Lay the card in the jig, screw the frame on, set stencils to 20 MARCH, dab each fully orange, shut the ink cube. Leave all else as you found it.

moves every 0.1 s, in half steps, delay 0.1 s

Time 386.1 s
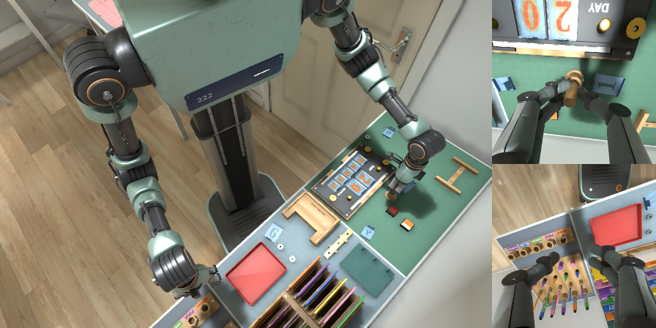C560 R445717282500600500589500545043t500469646i512530647m488530647e406676349 L600751363496600492574508567005t500511644i512488646m488491646e560667430

Lt500501500i500499500m500498500
Lt500502500i500497500m500497500
Lt500503500i500496500m500496500
Lt500508500i500492500m500489500
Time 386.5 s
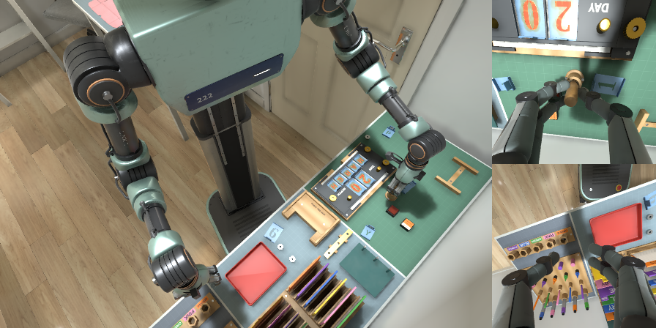C560 R445717282500600500589500545043t500469646i512530647m488530647e406676349 L600751363496600493574508567011t500515645i512485646m488488646e560667430

Lt500515500i500484500m500482500
Li500488500m500485500
Li500493500
hold
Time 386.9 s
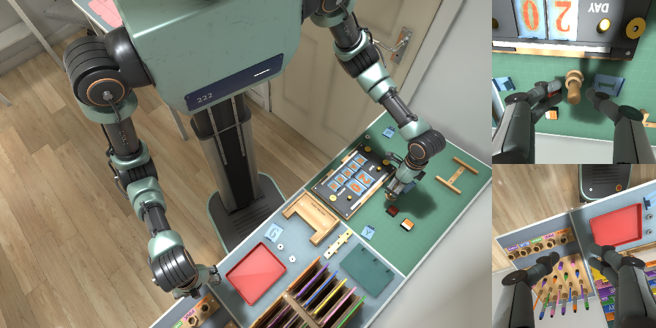C560 R445717282500600500589500545043t500469646i512530647m488530647e406676349 L600751363496600493574508567039t500529645i512472646m488472646e560667430

L498490501
L499474503
L499462503
L498460501
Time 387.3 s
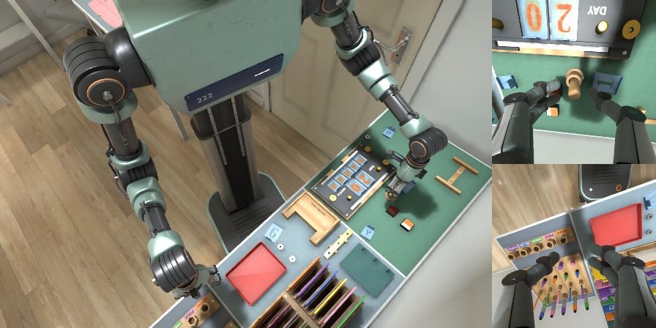C560 R445717282500600500589500545043t500469646i512530647m488530647e406676349 L600747363497600493574507567041t500530645i512472646m488471646e562665432

L504476482
L513506451501500497500
L516530425505500496500
L518538413508500497500
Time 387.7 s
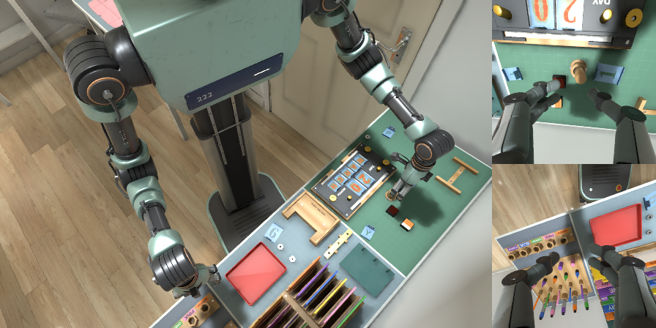C560 R445717282500600500589500545043t500469646i512530647m488530647e406676349 L602747354498600494574506567041t500530645i512472646m488471646e561669421

L518534418508500497500
L515530427505500496500
L511526441503500497500
L509520452503500497500
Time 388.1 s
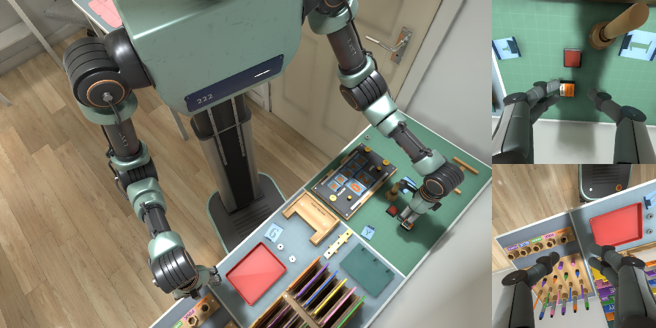C560 R445717282500600500589500545043t500469646i512530647m488530647e406676349 L606755337499600499574502567041t500530645i512472646m488471646e560669397

L506512468
hold
hold
L499498503
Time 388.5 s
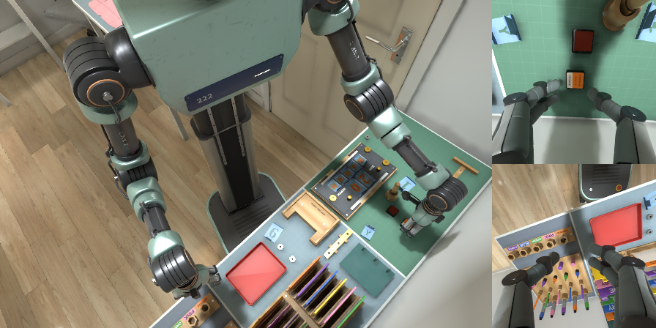C560 R445717282500600500589500545043t500469646i512530647m488530647e406676349 L607757333500600500574500567041t500530645i512472646m488471646e561667390

hold
hold
hold
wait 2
L493510509500498500500
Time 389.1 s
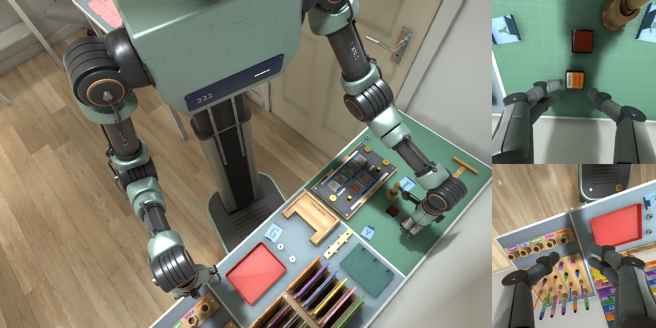C560 R445717282500600500589500545043t500469646i512530647m488530647e406676349 L607757333500600499574500567041t500530645i512472646m488471646e561667390

L488522515500496500500
L489528512
L496522506
L499512503
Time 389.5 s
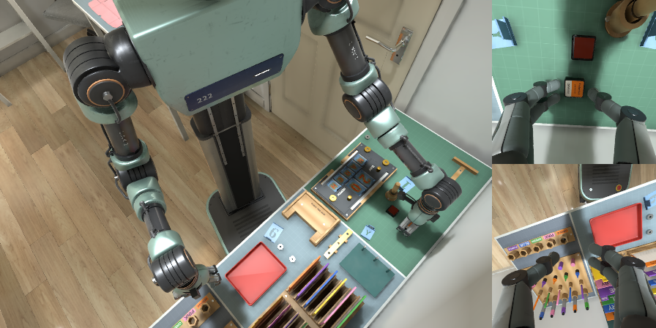C560 R445717282500600500589500545043t500469646i512530647m488530647e406676349 L605762335500600500573500568041t500530645i512472646m488471646e560667390

hold
hold
hold
hold
hold
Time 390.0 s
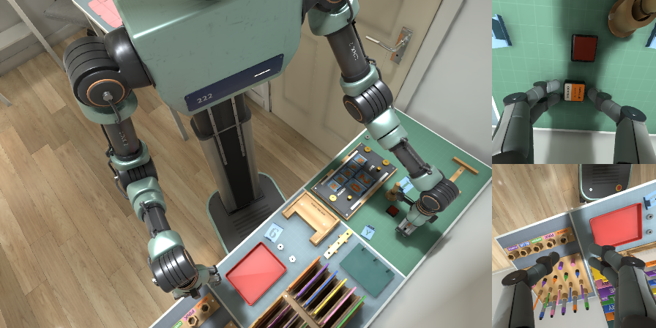C560 R445717282500600500589500545043t500469646i512530647m488530647e406676349 L605763335500600499573500568041t500530645i512472646m488471646e560667389

Lt500496500i500505500m500504500
hold
hold
Lt500496500i500505500m500504500
Li500504500m500504500
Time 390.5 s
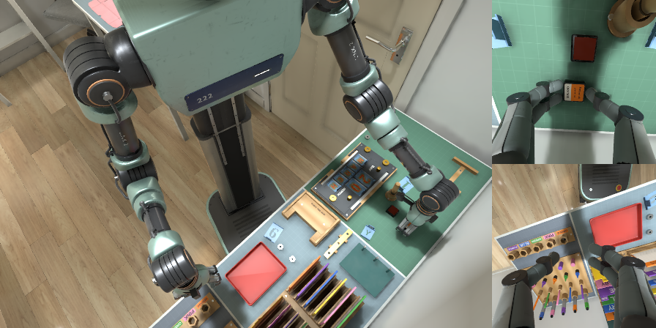C560 R445717282500600500589500545043t500469646i512530647m488530647e406676349 L606763335500600500573500568033t500526645i512476646m488475646e560667389

Lt500499500i500501500
Li500501500m500499500
Lt500490497i500508498m500506498
Lt500480493i500516495m500514496
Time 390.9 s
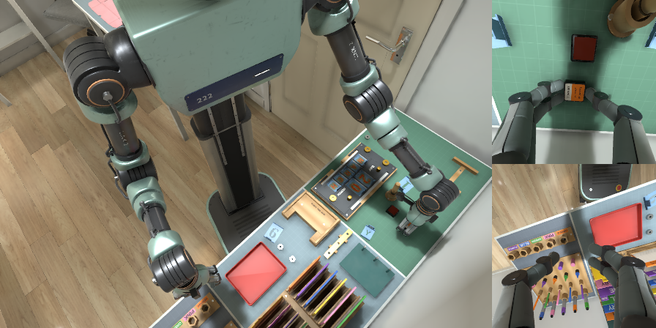C560 R445717282500600500589500545043t500469646i512530647m488530647e406676349 L606763335500600500573500568031t500525645i512477647m488476646e560667389

Lt500474489i500521492m500520493
L498492501
L498480501t500475489i500521492m500519493
L494468508
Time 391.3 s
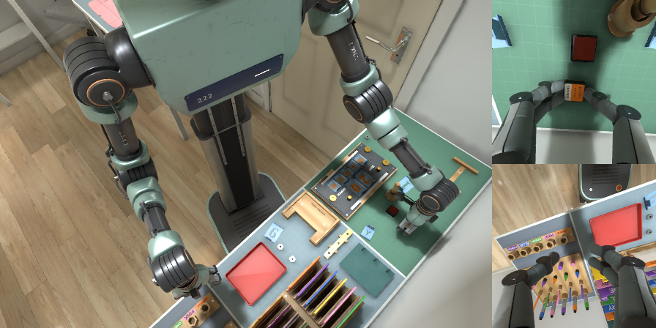C560 R445717282500600500589500545043t500469646i512530647m488530647e406676349 L606762335500600499573500568027t500523644i512479646m488478646e560667390

L486460522
L476464536
L471480544
L473494543
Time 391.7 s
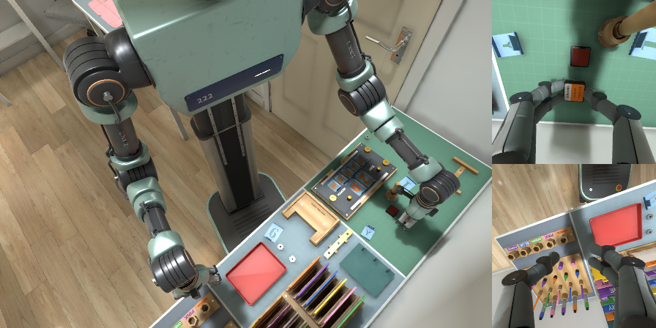C560 R445717282500600500589500545043t500469646i512530647m488530647e406676349 L602755340500600499573500568027t500523644i512479646m488478646e557671403

L476498534500502500500
L483498523
hold
L499500503
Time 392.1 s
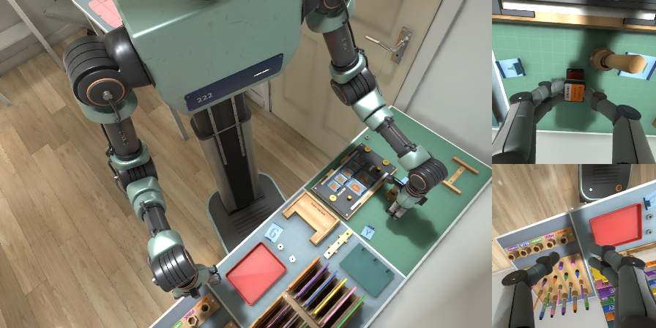C560 R445717282500600500589500545043t500469646i512530647m488530647e406676349 L598754346500600499574500567027t500523644i512479646m488478646e555672410

hold
hold
hold
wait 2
L497504499515498499500
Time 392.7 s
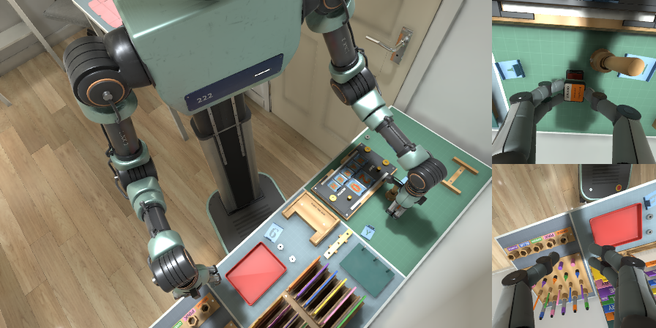C560 R445717282500600500589500545043t500469646i512530647m488530647e406676349 L598755346500600500574500568027t500523644i512479646m488478646e555672409

L495510498529496498500
L492512494535496496500
L492510496530496496500
L493510498518498498500
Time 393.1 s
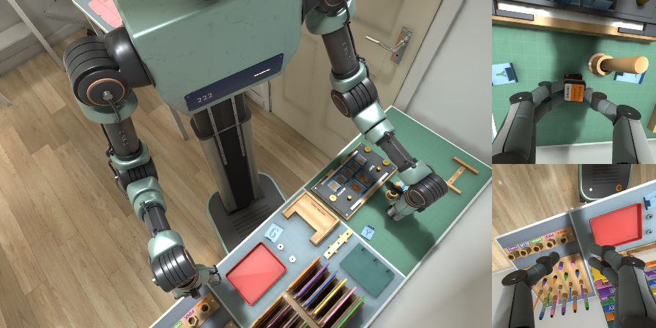C560 R445717282500600500589500545043t500469646i512530647m488530647e406676349 L597757346502598522572484568027t500523644i512479646m488478646e553671394

L497510503
L498506507
L500502511
L500502511
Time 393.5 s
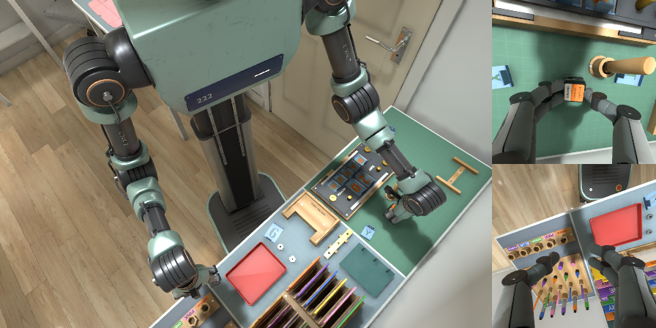C560 R445717282500600500589500545043t500469646i512530647m488530647e406676349 L597759347502597524571482568027t500523644i512479646m488478646e553671392

L501500508498500501500
L499500509490500501500
L500502511481500500500
L500502511477500500500
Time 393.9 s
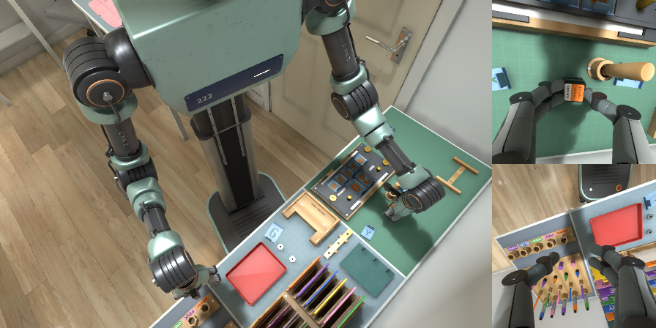C560 R445717282500600500589499545043t500469646i512530647m488530647e406676349 L597760348501598517572487569027t500523644i512479646m488478646e553672399

L500502511477500500500
L499502509477500502500
L500504506477500502500
L499502504485500501500
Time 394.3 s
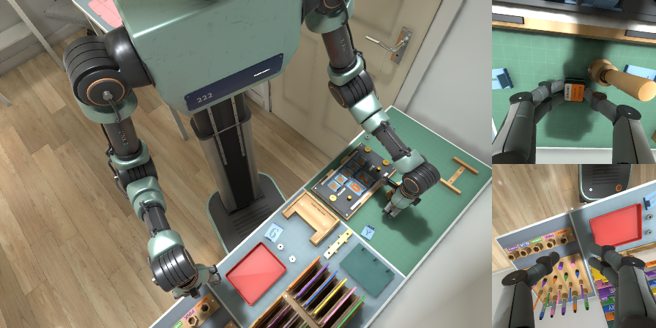C560 R445717282500600500589500545043t500469646i512530647m488530647e406676349 L597761350501600500572499570027t500523644i512479646m488478646e553673410

hold
hold
hold
L500500500t500470486i500526489m500524491
L500504500t500469485i500527488m500525490
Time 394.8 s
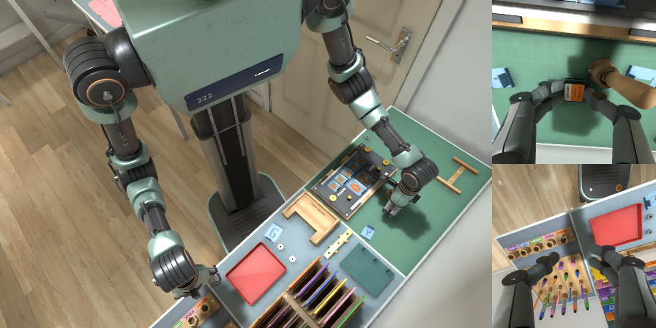C560 R445717282500600500589500545043t500469646i512530647m488530647e406676349 L597761350501600498572501570027t500522644i512479646m488478646e553673411

L499506503
L497508503t500468484m500525490
L499510503
L499512503
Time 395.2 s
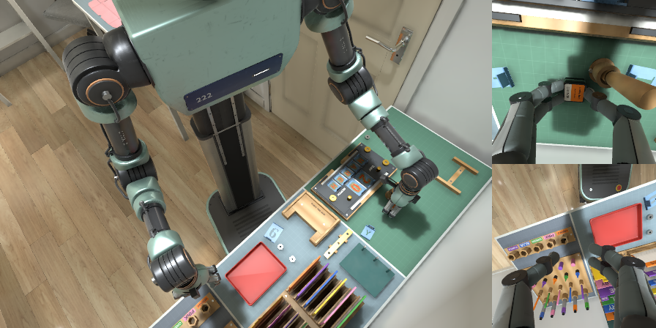C560 R445717282501600500589499545043t500469646i512530647m488530647e406676349 L597761350501600498572501570026t500522644i512479646m488478646e554673410

L499512503
L499512503
hold
hold
L499492503
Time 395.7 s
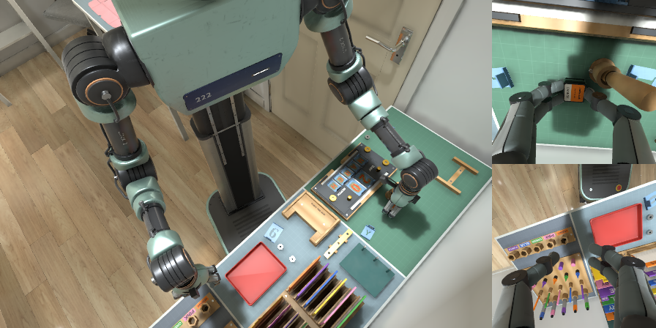C560 R445717282501600500589499545043t500469646i512530647m488530647e406676349 L597762350501600498572501570026t500522644i512479646m488478646e554673410

L499466503
L501430502
L499400503
L496388506
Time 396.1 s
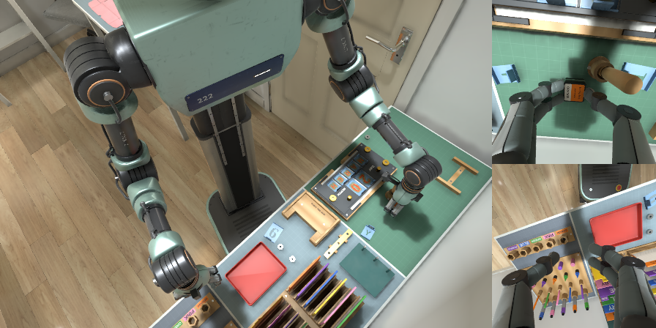C560 R445717282500600500589500545043t500469646i512530647m488530647e406676349 L597752349501600498571501570026t500522644i512479646m488478646e555672417

L500388511500496500500
L508408535500482500500
L517436566501466502500
L523478590501454502500
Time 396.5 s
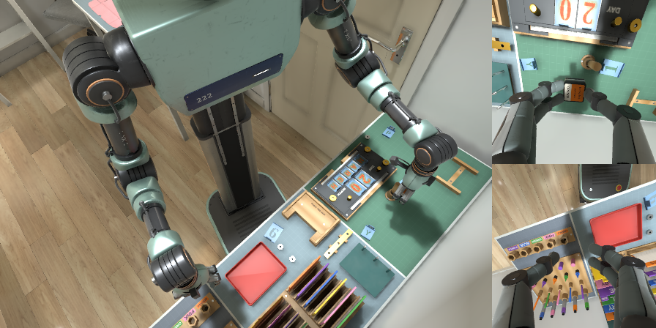C560 R445717282501600500589499545043t500469646i512530647m488530647e406676349 L598730355502600498565500576026t500522644i512479646m488478646e564665430

L525512603501448502500
L527526607501444502500
L527528609500442500500
L526528605500444500500
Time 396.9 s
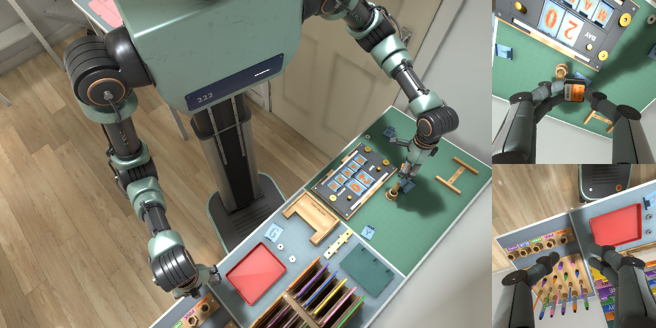C560 R445717282500600500589500545043t500469646i512530647m488530647e406676349 L604733377501600499530500595026t500522644i512479646m488478646e574648449

L524526606500444500500
L527526607500442500500
L527528607500444500500
L526528605502446499500
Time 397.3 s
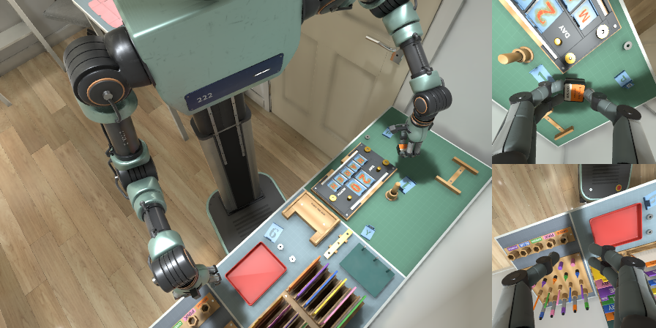C560 R445717282500600500589500545043t500469646i512530647m488530647e406676349 L610739400501600500488501599026t500522644i512479646m488478646e580632457

L525526608502444499500
L524526606499444498500
L524526606499444498500
L524530604501446497500
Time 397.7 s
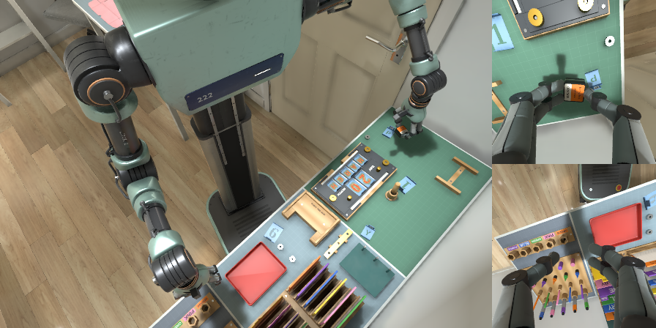C560 R445717282500600500589500545043t500469646i512530647m488530647e406676349 L616746423502600500448501586026t500522644i512479646m488478646e581625461

L522534594501452497500
L515544569500466500500
L508552542500478500500
L501548516
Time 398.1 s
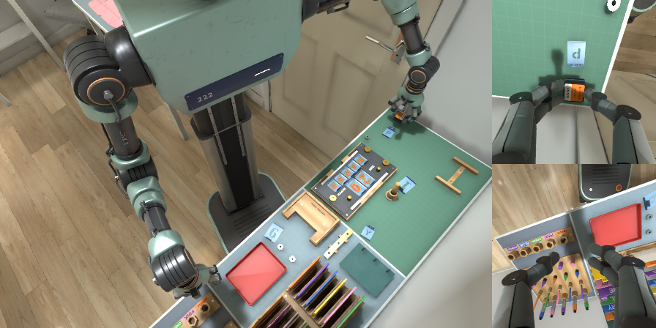C560 R445717282500600500589500545043t500469646i512530647m488530647e406676349 L620755440502600501424501565026t500522644i512479646m488478646e574636461

L497536503502498499500
L497518499
hold
hold
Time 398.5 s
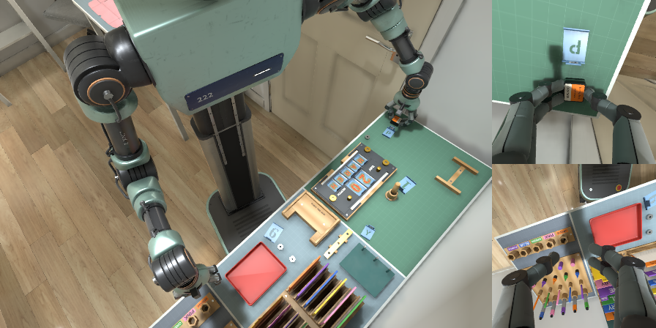C560 R445717282500600500589500545043t500469646i512530647m488530647e406676349 L621761441502600502423500563026t500522644i512479646m488478646e571642458

hold
Lt500483494i500514496m500513496
Lt500499500i500501500m500501500
Lt500501500i500499500m500499500
Lt500502500i500498500m500498500
Lt500503500i500497500m500497500
Lt500506500i500493500m500494500
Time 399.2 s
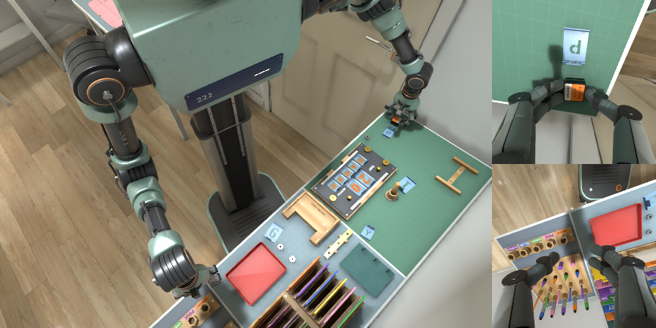C560 R445717282500600500589500545043t500469646i512530647m488530647e406676349 L621761441502600502423500564032t500525645i512476646m488476646e571642459

Lt500506500
hold
Lm500498500
hold
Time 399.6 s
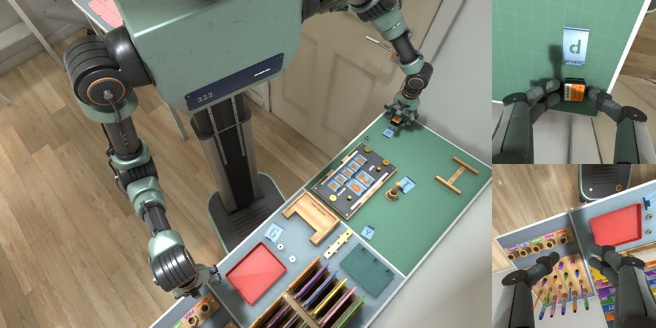C560 R445717282500600500589500545043t500469646i512530647m488530647e406676349 L621761441502600502423500564044t500531645i512470646m488470646e571642459

L498488501
L498474501
L503456484
L511440458
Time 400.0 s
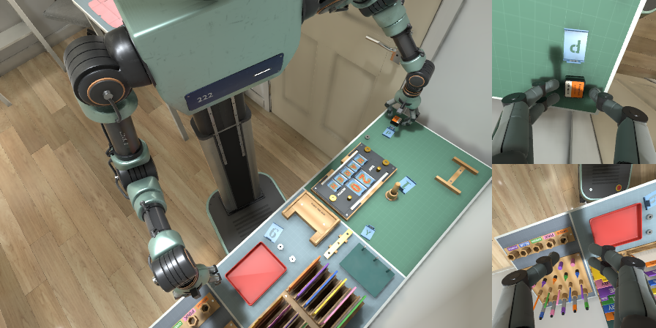C560 R445717282500600500589500545043t500469646i512530647m488530647e406676349 L621756440502600502423500564044t500532645i512470646m488470646e574636461

L516434442
L513438440
L511446447
L507458459
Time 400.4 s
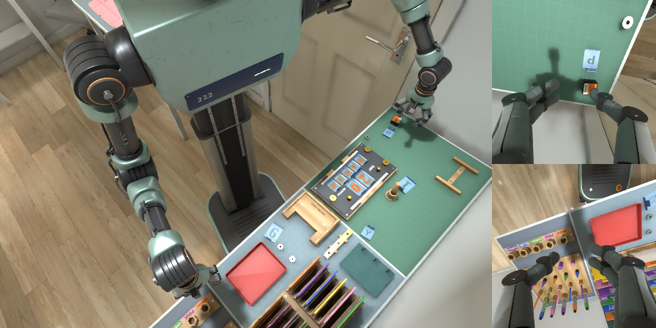C560 R445717282500600500589500545043t500469646i512530647m488530647e406676349 L624744428502600502423500564044t500532645i512470646m488470646e584623459

L503470473
L500484489
hold
hold
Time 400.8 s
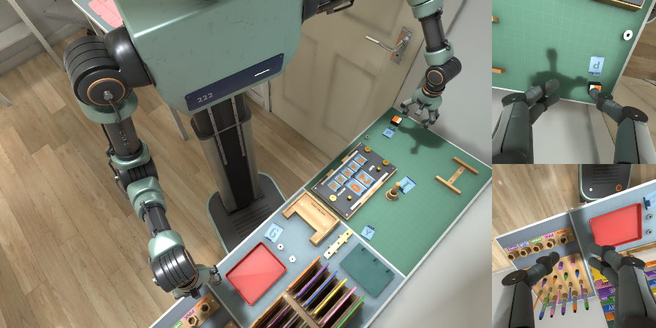C560 R445717282500600500589500545043t500469646i512530647m488530647e406676349 L625740425502600502423500564044t500532645i512470646m488470646e587619457

hold
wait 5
L496498499
hold
hold
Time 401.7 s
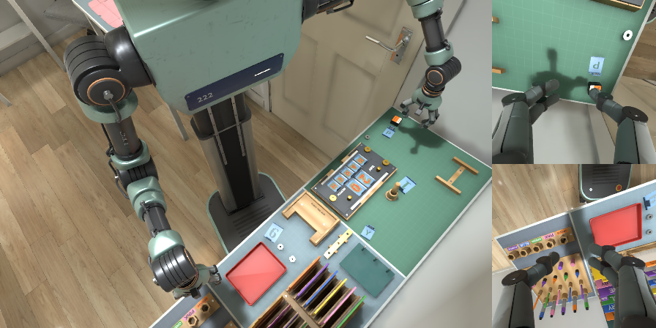C560 R445717282500600500589500545043t500469646i512530647m488530647e406676349 L625740424502600502423500564044t500532645i512470646m488470646e587619457

L498496501
hold
hold
hold
hold
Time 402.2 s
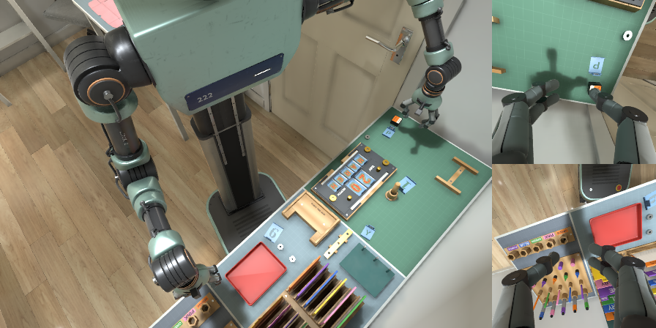C560 R445717282500600500589500545043t500469646i512530647m488530647e406676349 L625740424502600502423500564044t500532645i512470646m488470646e587619457

hold
hold
hold
hold
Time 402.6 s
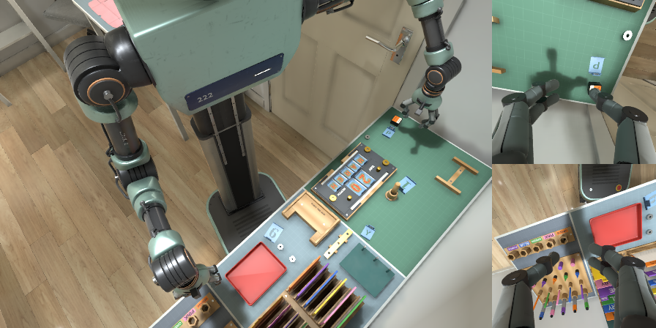C560 R445717282500600500589500545043t500469646i512530647m488530647e406676349 L625740424502600502423500564044t500532645i512470646m488470646e587619457

hold
hold
hold
hold
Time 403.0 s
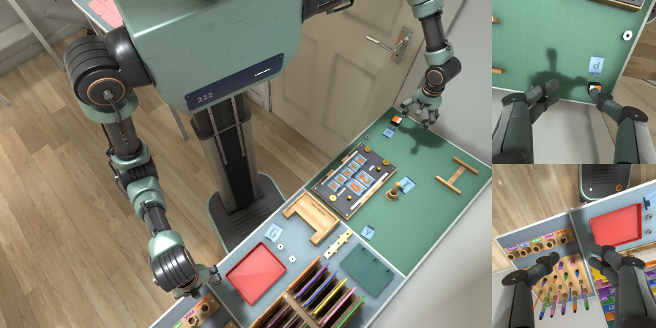C560 R445717282500600500589500545043t500469646i512530647m488530647e406676349 L625740424502600502423500564044t500532645i512470646m488470646e587619457

done
